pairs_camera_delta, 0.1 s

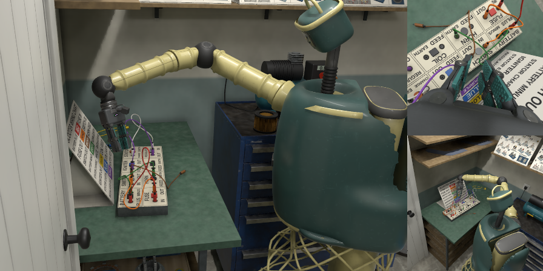R -315 40 1583, 26 96 9, -70 25 -67, 26. Base. Camera 813, 4 -92 -38

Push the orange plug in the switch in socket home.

position x=+10 y=+6 z=-20 rotation rx=+3.4 ry=+5.9 rz=+5.8 | base forward=+0 left=+0 turn_left=+0.0
